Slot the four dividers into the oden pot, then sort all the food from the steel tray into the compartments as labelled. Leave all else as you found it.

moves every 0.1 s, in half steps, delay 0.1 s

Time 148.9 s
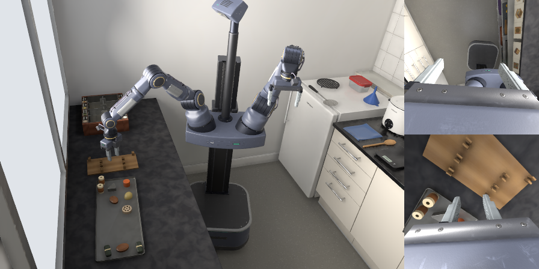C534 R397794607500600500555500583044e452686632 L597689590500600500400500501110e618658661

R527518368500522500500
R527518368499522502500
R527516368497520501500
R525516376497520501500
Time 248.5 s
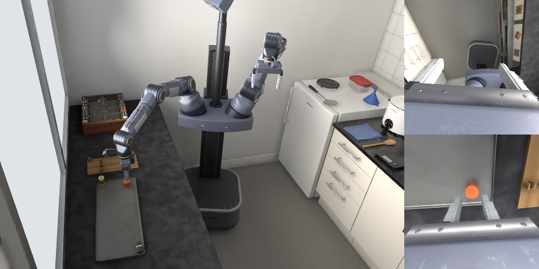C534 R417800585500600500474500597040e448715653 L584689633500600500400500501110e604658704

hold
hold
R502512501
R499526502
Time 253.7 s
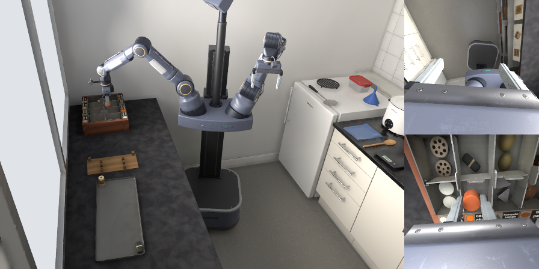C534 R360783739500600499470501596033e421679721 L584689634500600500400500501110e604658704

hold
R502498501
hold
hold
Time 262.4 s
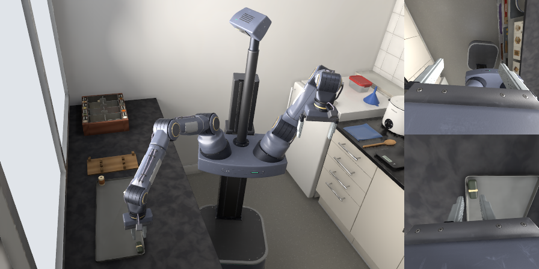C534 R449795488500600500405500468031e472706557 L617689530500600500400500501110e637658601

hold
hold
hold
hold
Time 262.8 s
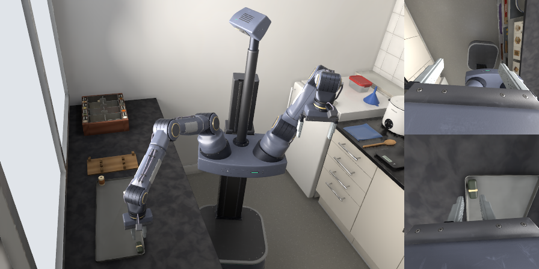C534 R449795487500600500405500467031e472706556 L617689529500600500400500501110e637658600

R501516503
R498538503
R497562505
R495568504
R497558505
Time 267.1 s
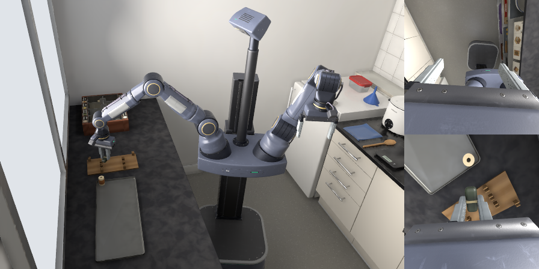C534 R385785609501600500404501527023e450684615 L617689529500600500400500501110e637658600

R440486627499518502500
R439488629499518502500
R440488624502518501500
R442488621502516501500
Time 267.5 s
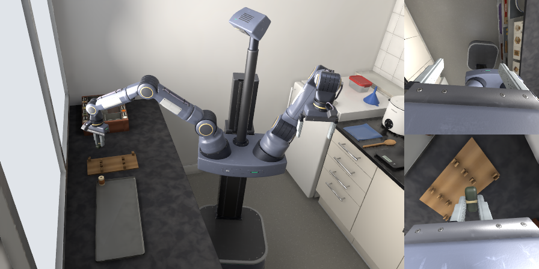C534 R372783635501600500408501539023e443694624 L617689529500600500400500501110e637658600

R447488608500514500500
R461490584499512502500
R473492558501508503500
R487494527
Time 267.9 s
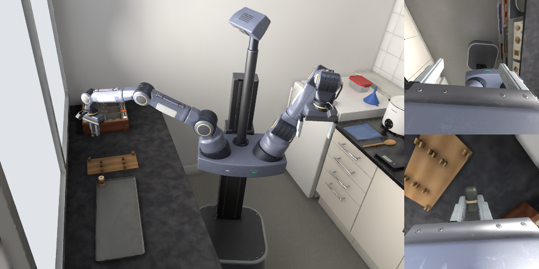C534 R363781653501600500412501547023e437707634 L617689530500600500400500501110e637658600

hold
hold
hold
hold
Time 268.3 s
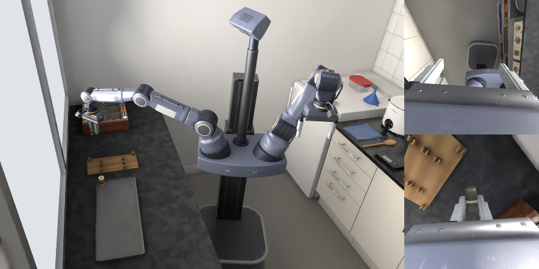C534 R362781654500600500412500547023e436709635 L617689529500600500400500501110e637658600

hold
B495498500
B485495500
B474492500
R500500507498502499500 B464489500
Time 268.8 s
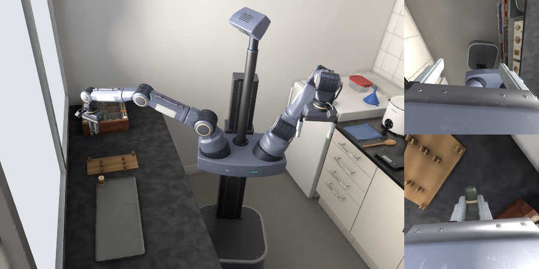C534 R361781657500600501412500547023e435709640 L616690532500600501400500501110e635658605

R501498505 B455486500
B447483500
B441481500
B436479500
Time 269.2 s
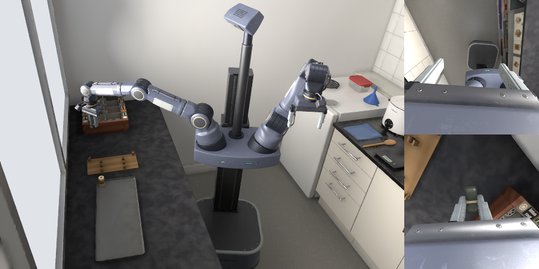C534 R355781677500600500412500548023e428709662 L609689552500600500400500501110e629658626

B434479500
B434479500
B434479500
B438480500
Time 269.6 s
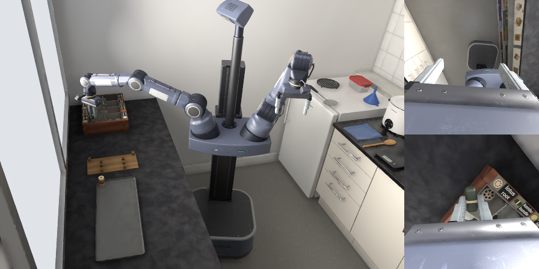C534 R346781705500600500412500547023e420709689 L601689580500600500400500501110e620658654

B442482499
B450484499
B459487500
B469490500
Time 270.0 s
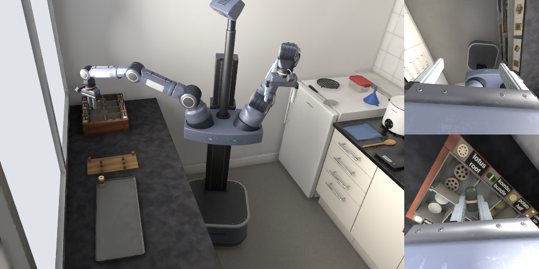C534 R339781729501600500412501548023e413709710 L594689604500600500400500501110e613658675

B477493500
B489497500
hold
hold
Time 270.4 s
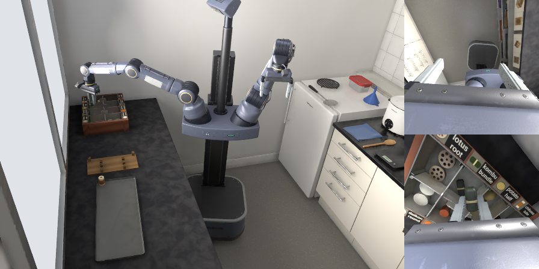C534 R337781737501600500412501548023e411709716 L591689612500600500400500501110e612658681

hold
hold
hold
hold
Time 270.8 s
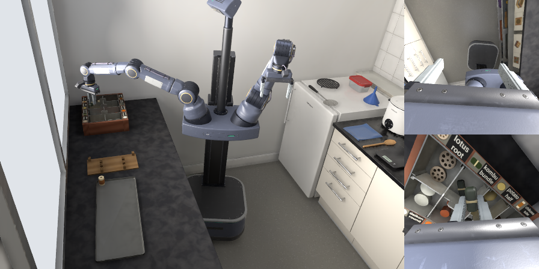C534 R337781736500600500412500548023e411709716 L592689611500600500400500501110e612658681

hold
R502516501
R500534500
R500556500
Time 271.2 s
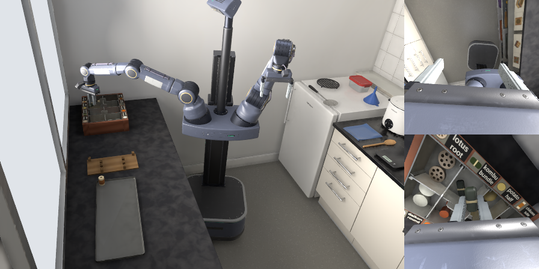C534 R337785736501600500412501548023e411711716 L592689611500600500400500501110e612658681

R500564500
R499566502
R497560505
R497556505
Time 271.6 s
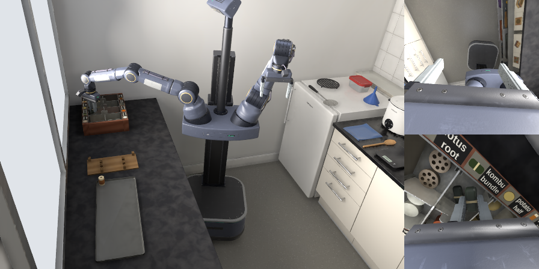C534 R336798736501600500412501548023e409718717 L592689611500600500400500501110e612658681

R498554503
R499540502
R502530501500500500505
R502512501
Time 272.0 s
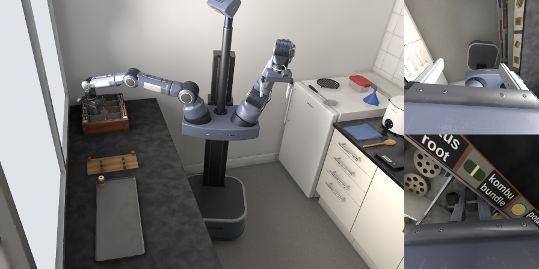C534 R335807736501600500412501548023e408725718 L591689611500600500400500501110e612658681

hold
R502500501
hold
hold
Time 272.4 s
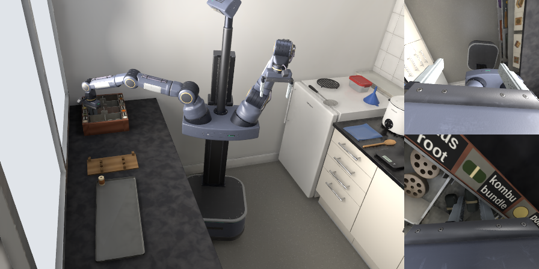C534 R335808736501600500412501548028e407726718 L592689611500600500400500501110e612658681

hold
hold
R502478501
R502452501
R502420501
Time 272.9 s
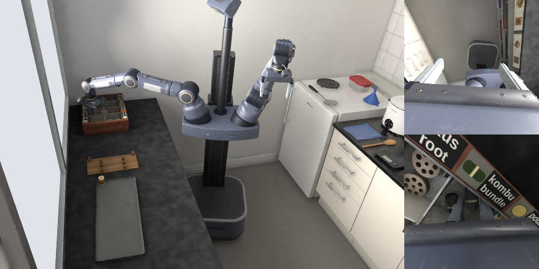C534 R335804736501600500412501548028e408723718 L591689611500600500400500501110e612658681

R503400499
R505400491
R511420476500502500506
R521448440500508500500
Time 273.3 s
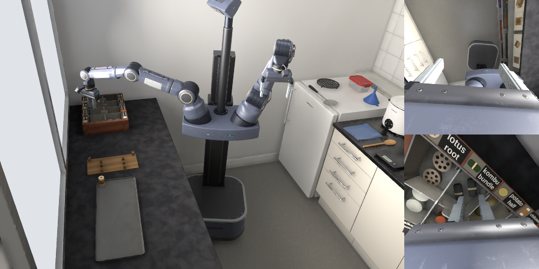C534 R336785734500600500412500548028e410711716 L592689611500600500400500501110e612658681

R531468407500514500500
R537486383500516500500
R541494376500518500500
R543498370500518500500
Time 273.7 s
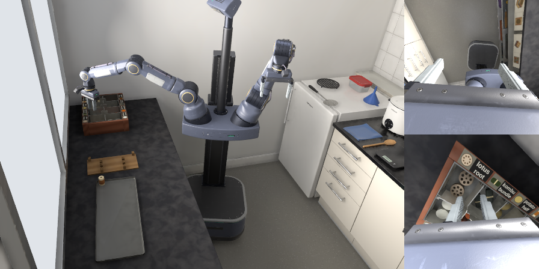C534 R343781712500600500418500557034e416696703 L592689611500600500400500501110e612658681

R544498368500518500500
R544502368500518500500
R542508372500518500500
R542514372500518500500
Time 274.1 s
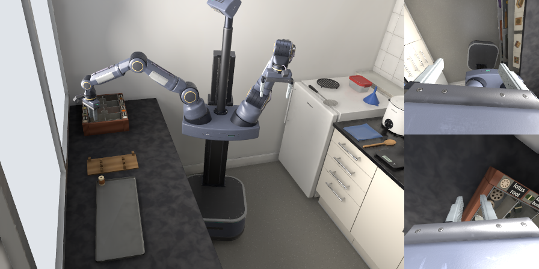C534 R352782685500600500426500568034e422689691 L592689610500600500400500501110e612658681

R542518374498518499500
R543520373498518499500
R541520376500518500500
R543520373500518500500
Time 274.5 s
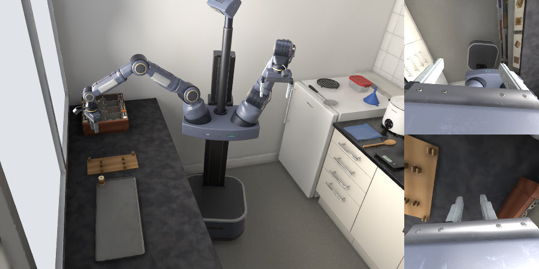C534 R361787659500600500436500577034e425689679 L591689610500600500400500501110e612658681

R542522372499518502500
R539522377499518502500
R541522376500518500500
R543522373498518499500
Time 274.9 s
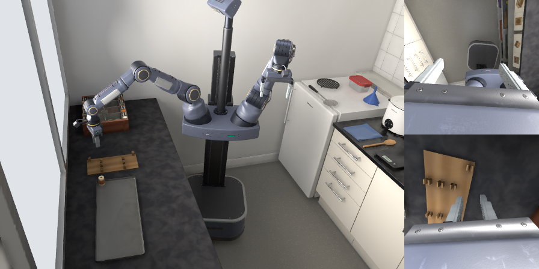C534 R369792632500600501446499584034e428694666 L592689611500600500400500501110e612658681

R541522373498516499500
R542524372500518500500
R542522374499518502500
R542522379499518502500
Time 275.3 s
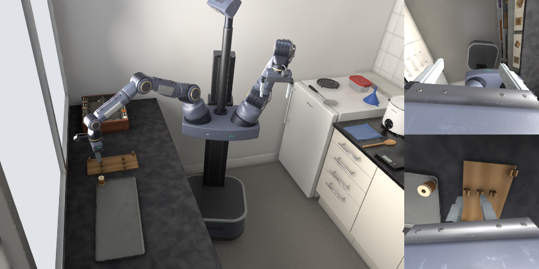C534 R378797605500600501457499590034e432705651 L592689610500600500400500501110e612658681

R536518389497516501500
R527514417498512499500
R519508446
R511504474500504500500
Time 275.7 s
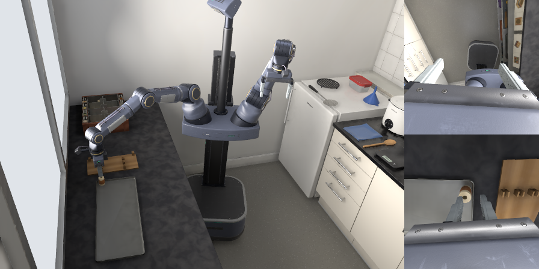C534 R384800587500600500465500594034e435718642 L592690610500600500400500501110e612658681

hold
hold
hold
hold
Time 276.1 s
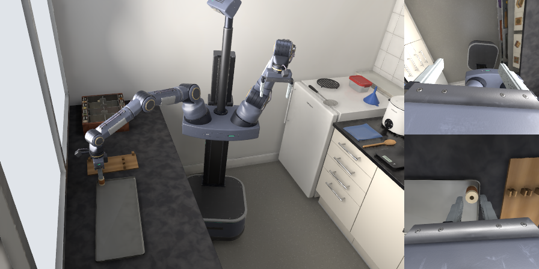C534 R384801586500600500466500594034e435720641 L592689611500600500400500501110e612658681

R501518503
R503538502
R503546502
R502536501
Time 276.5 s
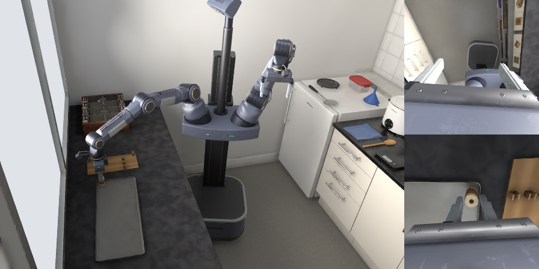C534 R385807586500600501466500594034e435724641 L592689610500600500400500501110e612658681

R501520503
hold
hold
R502496501499498502497
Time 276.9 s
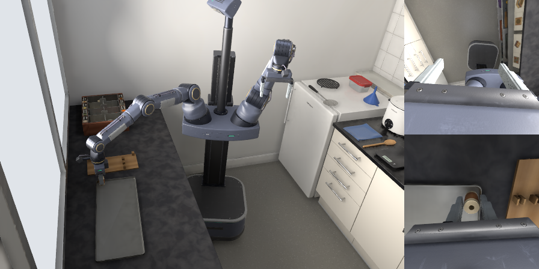C534 R384810586500600500466500594034e435726641 L592689610500600500400500501110e612658681

R502496501499498502496
hold
hold
R503498502500500500497
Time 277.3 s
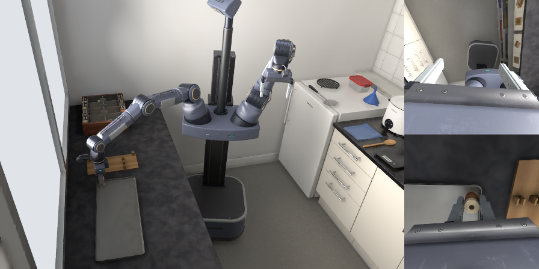C534 R384810586500600500465500594030e435725641 L592689610500600500400500501110e612658681

hold
R503498502500500500497
hold
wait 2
R501478503500500500496
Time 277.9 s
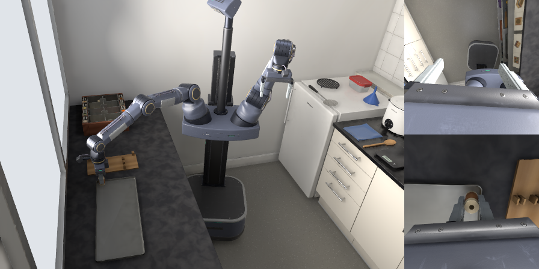C534 R385810586500600500465500594026e435725641 L592689610500600500400500501110e612658681

R501456503500500500509
R501430503
R500424512
R490434538500502500500
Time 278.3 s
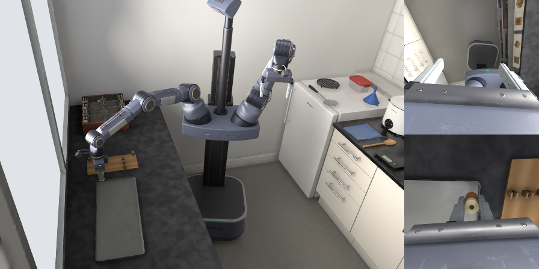C534 R384798586500600500465500594025e436717642 L592689610500600500400500501110e612658681

R480454571
R469468602
R463474620
R460476629500502500500
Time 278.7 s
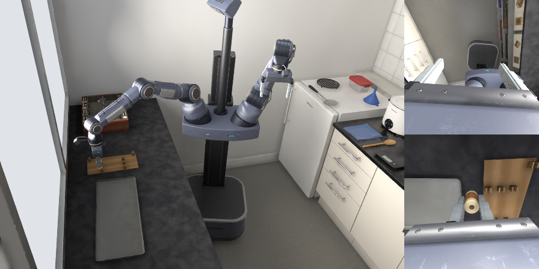C534 R378791605500600500466500594026e433702652 L592689611500600500400500501110e612658681

R461476628
R461478628
R461478628
R460476629500502500500
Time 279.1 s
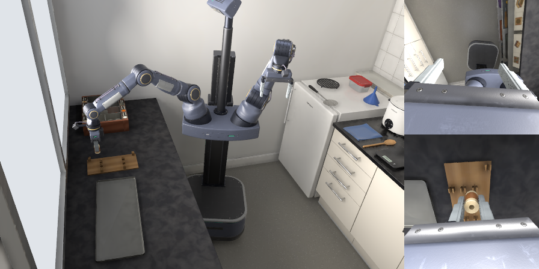C534 R369787631500600500467500594026e430692666 L592689610500600500400500501110e612658681

R462476626
R462478626
R461478628503502499500
R461478628
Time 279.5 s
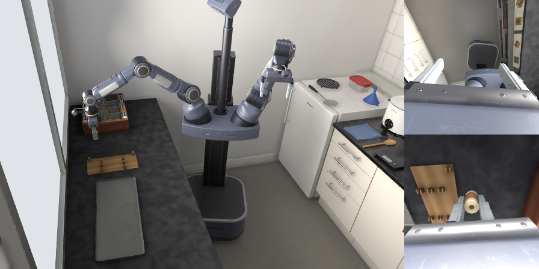C534 R360783657500600500468500595026e427688677 L592689611500600500400500501110e612658681

R460478629500502500500
R461482628
R459484631
R460490629502502501500
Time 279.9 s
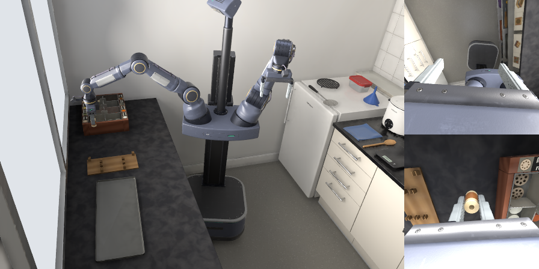C534 R351779683500600500469500595026e423689688 L592689611500600500400500501110e612658681

R461494628
R460496629
R462498626500502500500
R462498621
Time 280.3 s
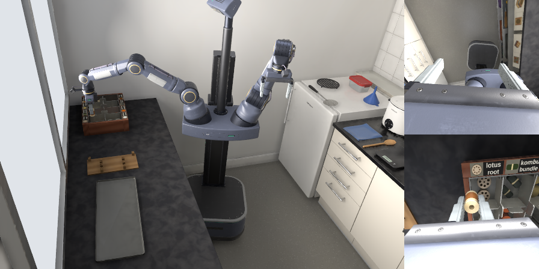C534 R342778709500600500470500595026e416696699 L592689611500600500400500501110e612658681

R466498614
R474498584
R484498556
R494498527
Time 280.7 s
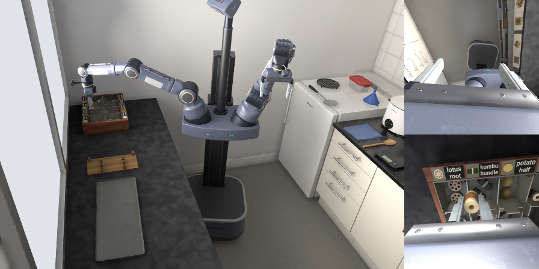C534 R336778728501600500471500596026e411707710 L591689611500600500400500501110e612658681

R499498509
hold
hold
B499500500
B492498500
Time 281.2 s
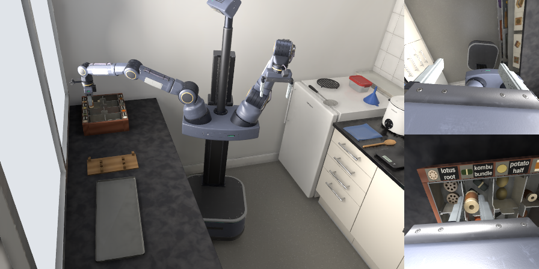C534 R336778729500600500471500596026e411708710 L592689611500600500400500501110e612658681

B480493500
B465488500
B453485500
B445483499
